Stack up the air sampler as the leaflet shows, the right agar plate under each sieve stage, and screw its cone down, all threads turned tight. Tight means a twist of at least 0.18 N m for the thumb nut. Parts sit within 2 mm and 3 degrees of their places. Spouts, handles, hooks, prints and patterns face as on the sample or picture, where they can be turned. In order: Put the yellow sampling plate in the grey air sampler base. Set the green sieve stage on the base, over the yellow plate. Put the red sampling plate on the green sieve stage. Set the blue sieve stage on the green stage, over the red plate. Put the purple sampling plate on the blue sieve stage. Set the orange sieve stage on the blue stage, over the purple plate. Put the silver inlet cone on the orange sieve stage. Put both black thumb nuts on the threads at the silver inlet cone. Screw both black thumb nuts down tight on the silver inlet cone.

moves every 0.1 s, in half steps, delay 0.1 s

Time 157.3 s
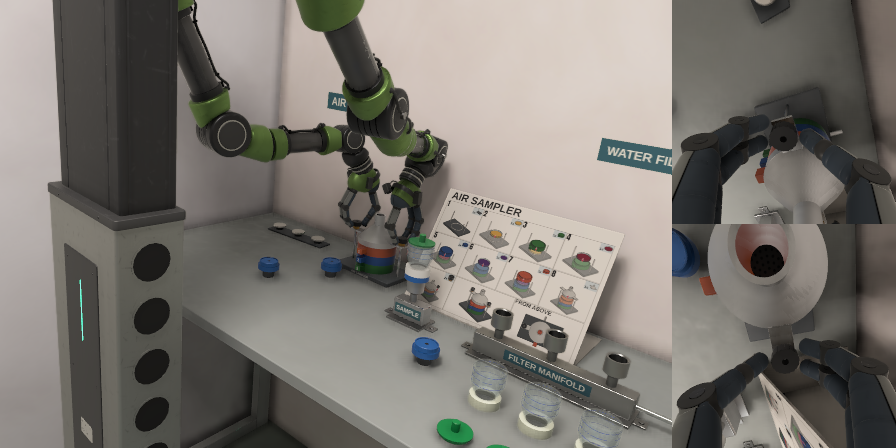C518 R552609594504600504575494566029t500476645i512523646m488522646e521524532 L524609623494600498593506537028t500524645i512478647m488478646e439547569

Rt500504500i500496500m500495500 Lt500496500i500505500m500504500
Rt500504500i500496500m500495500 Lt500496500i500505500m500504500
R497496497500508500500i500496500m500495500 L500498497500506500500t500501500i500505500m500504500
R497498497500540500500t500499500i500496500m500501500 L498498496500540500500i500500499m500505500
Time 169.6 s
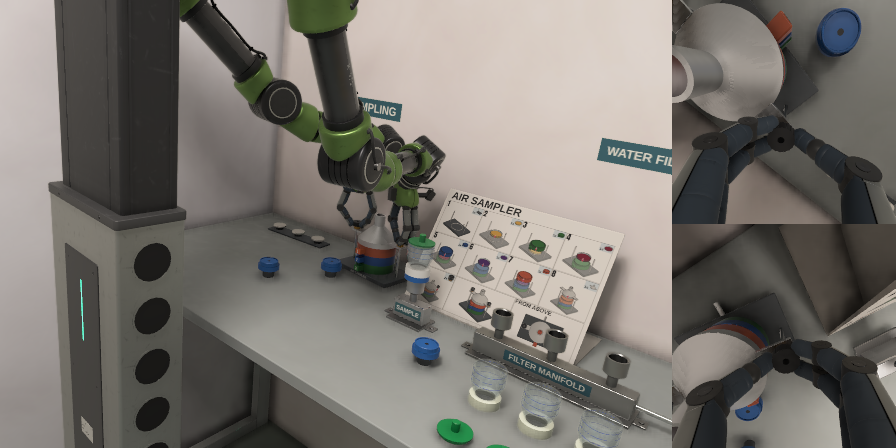C518 R551610593502600494536493407015t500483644i512515646m488516646e509545508 L524610622506600500400506506014t500516644i512486646m488484646e465528580

R498496499503596500500i500476489
R499496502503572500500m500476489
Ri500480491m500474488
Rt500527485i500481491m500473487
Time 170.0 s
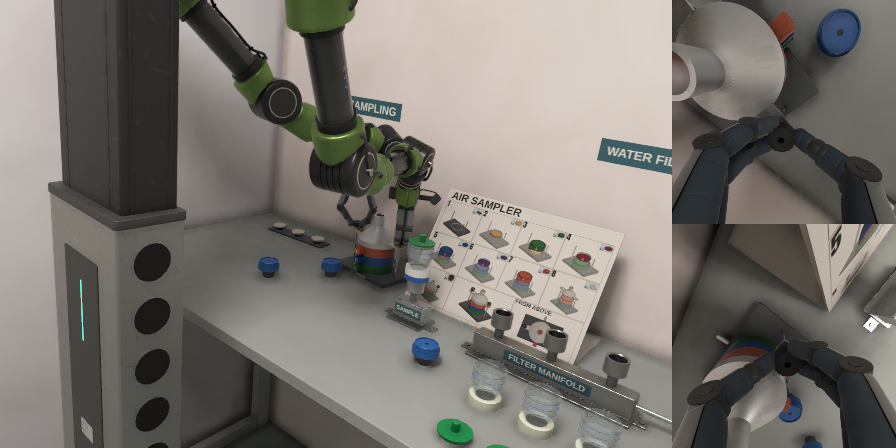C518 R551609593499600494490494401013t500485644i512512645m488519647e506547504 L524610622506600500400506506014t500516644i512486646m488484646e465528580

Rt500526486i500482491
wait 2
Rt500513495i500491497m500485495 Lt500487494i500512495m500514494
Rt500501500i500499500m500499500 Lt500501500i500501500m500501500
R494496500500504500500t500499500i500501500m500501500 Lt500501500i500499500m500499500
Rt500497500i500502500m500502500 Lt500502500i500498500m500497500
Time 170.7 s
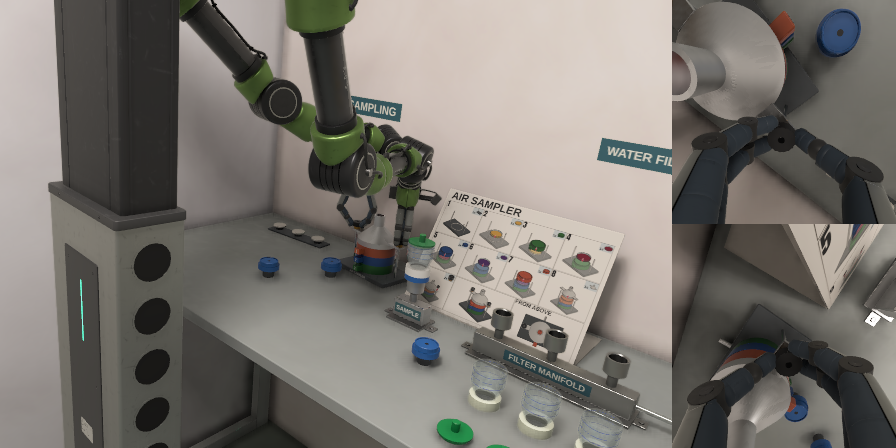C518 R552609593499600494486494401016t500484644i512513646m488521647e505548504 L524609622506600500400506506016t500518644i512485646m488483646e465528580

Rt500497499i500504499m500503499 Lt500503500i500497500m500497500
Rt500492500i500511500m500506499 Lt500508500i500491500m500493500
Rt500492501i500514500m500506499 Lt500507501i500490500m500493500
Rt500493501i500515501m500503500 Li500491500m500493500
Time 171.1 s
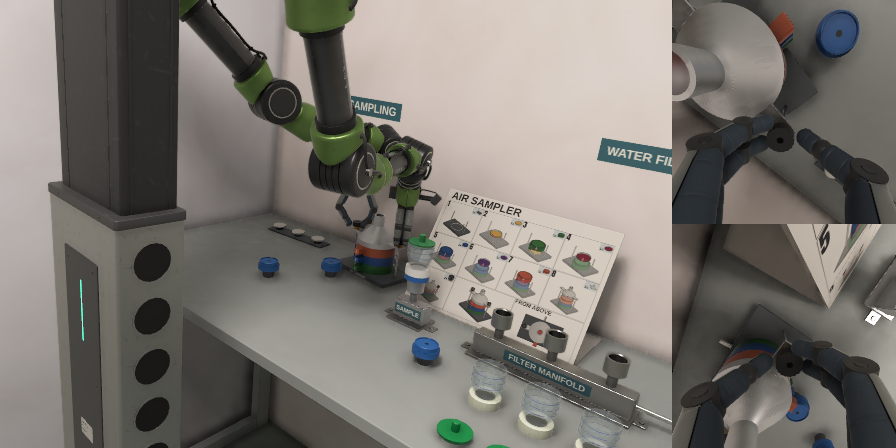C518 R551609593499600494485493401026t500479644i512518646m488525646e505548504 L524609622506600500400506506027t500523644i512479646m488477646e465528580

Rt500496501i500508501m500499500 Lt500503501i500496500m500497500
Ri500501500 Lm500499500
Ri500498500m500499500 Lm500501500
hold
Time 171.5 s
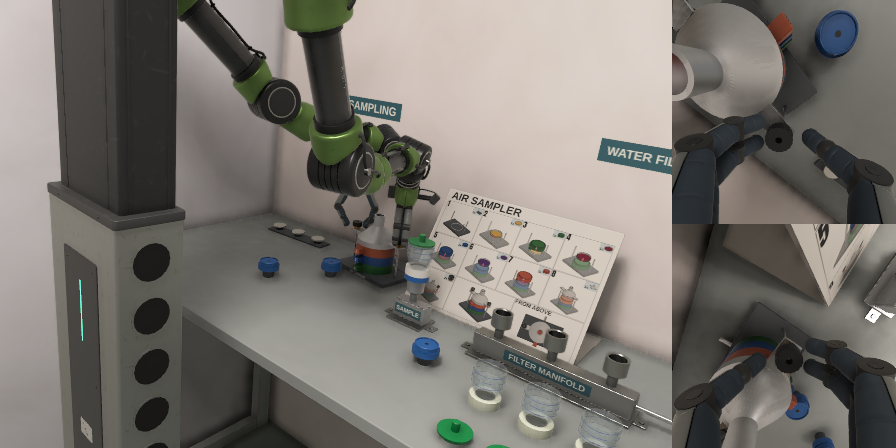C518 R551609593499600494484494401036t500474645i512528646m488526646e505548504 L523609622506600500400506506036t500527645i512473646m488473646e465528580

R498488499t500499500 L498492499497500503500
R498470499 L498480499495500509500
R503446487503504500500 L502466504494502513500
R514424465504510498500 L505458512494508516500
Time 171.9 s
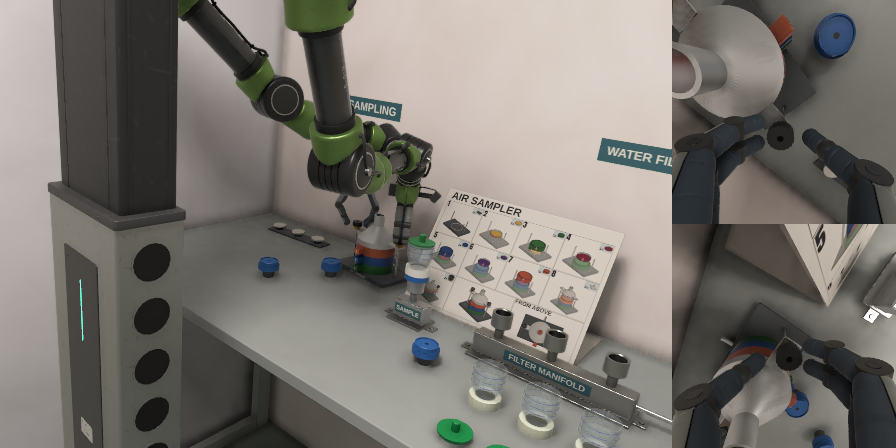C518 R551607593499600494484494401036t500473645i512527646m488526646e505548504 L524608622503600498400503506036t500527645i512473646m488474646e466527581

R527414441507518498500 L503456534502514510500
R539412420508520497500 L492458562510520498500
R538424416507520498500 L462476575513516490500
R533438425504516498500 L428502575512508489500
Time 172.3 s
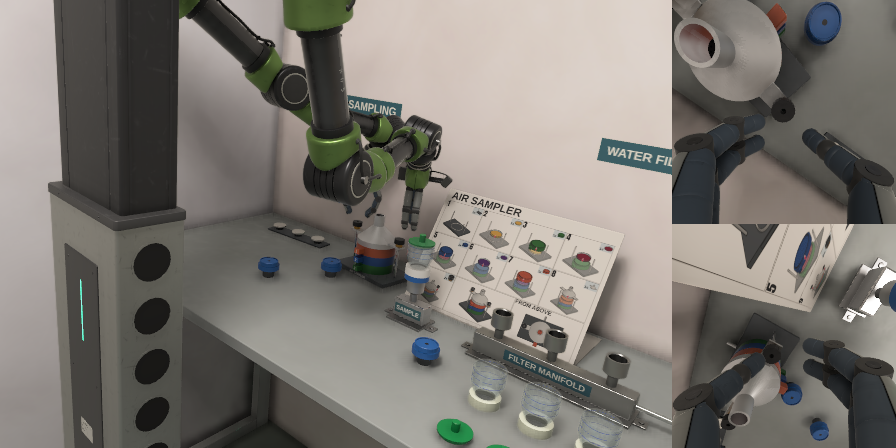C518 R556594584500600498476498403036t500473645i512527646m488526646e504550498 L524602629499600499401499514036t500527645i512473646m488474646e471520584

R520458449503512500500 L399532559507498495500
R511476472 L385554541501492498500
L383570526497490503500
L385576514496488505500
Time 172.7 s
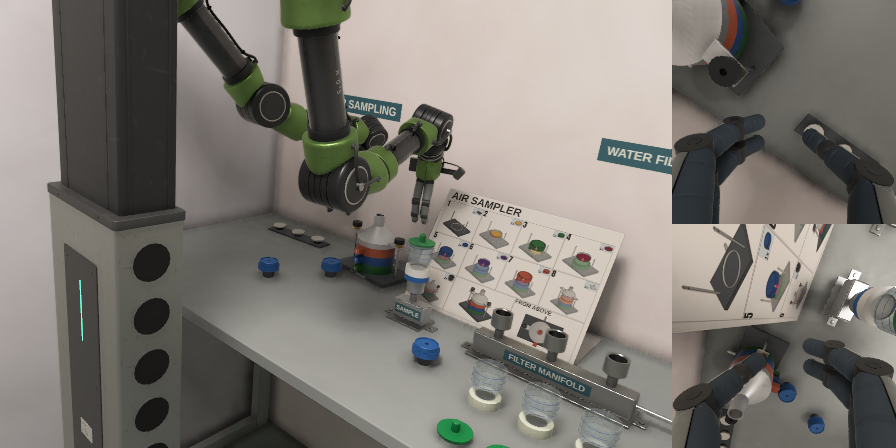C518 R559587576500600500469500405036t500473645i512527646m488526646e503552493 L509607638502600502401502513036t500527645i512473646m488474646e458531585

L397570506496488505500
L418558500497490503500
L443538499
R498498499 L467520498
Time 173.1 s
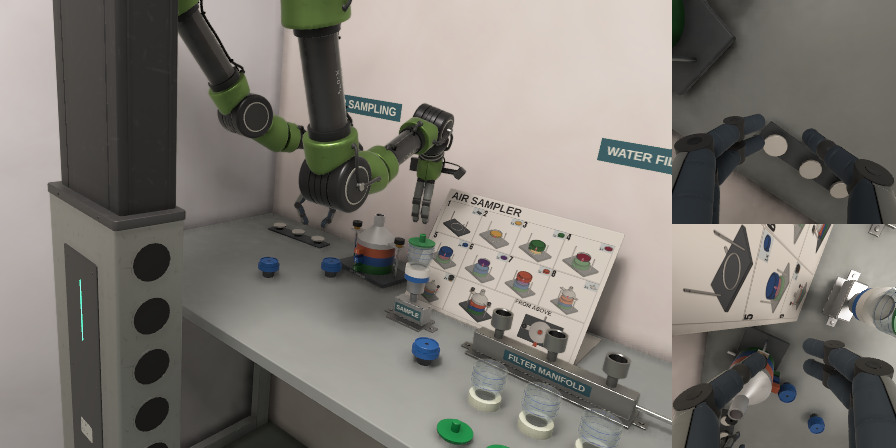C518 R560587576500600500469500405036t500473645i512527646m488526646e503552493 L493618640500600500400500507036t500527645i512473646m488474646e448538584

hold
hold
hold
hold
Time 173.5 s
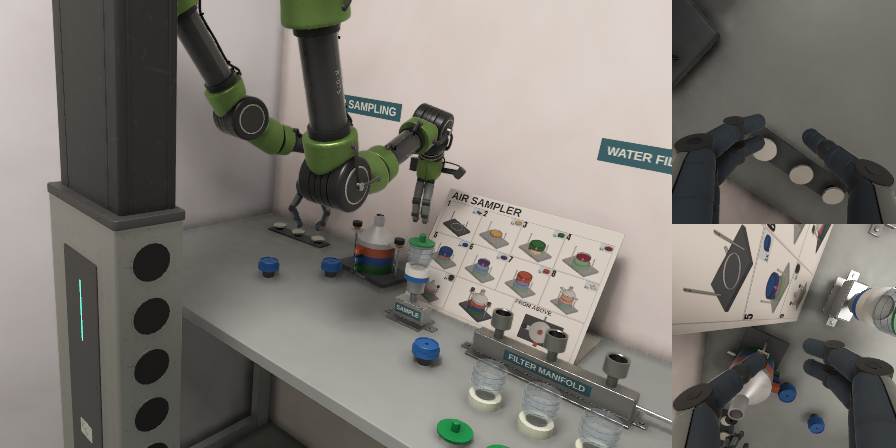C518 R560587576500600500469500405036t500473645i512527646m488526646e503552493 L491620640500600500400500507036t500527645i512473646m488474646e446539583

hold
hold
hold
hold
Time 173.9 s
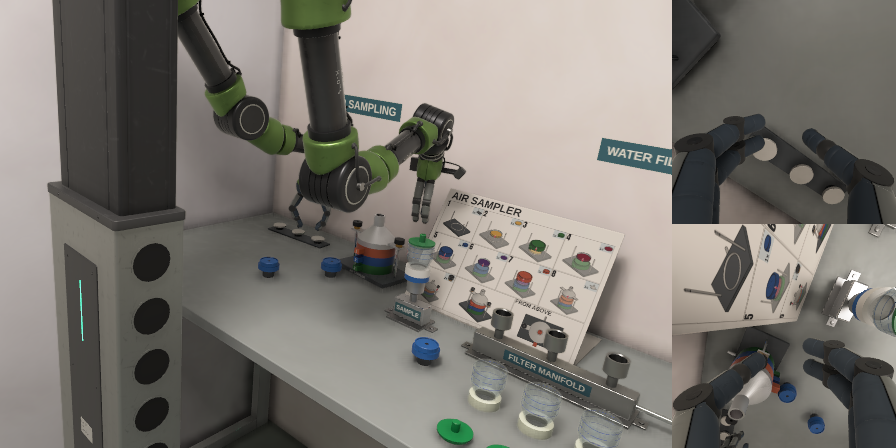C518 R560587576500600500469500405036t500473645i512527646m488526646e503552493 L491620640500600500400500507036t500527645i512473646m488474646e446539583

hold
hold
hold
hold
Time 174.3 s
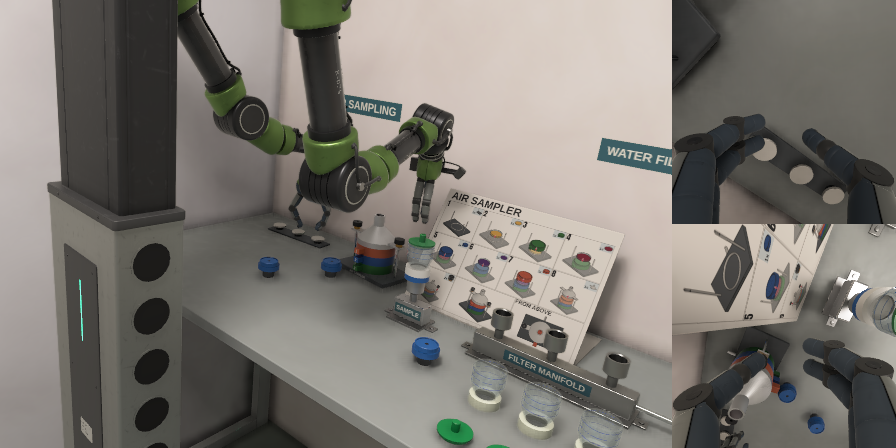C518 R560587576500600500469500405036t500473645i512527646m488526646e503552493 L491620640500600500400500507036t500527645i512473646m488474646e446539583

done
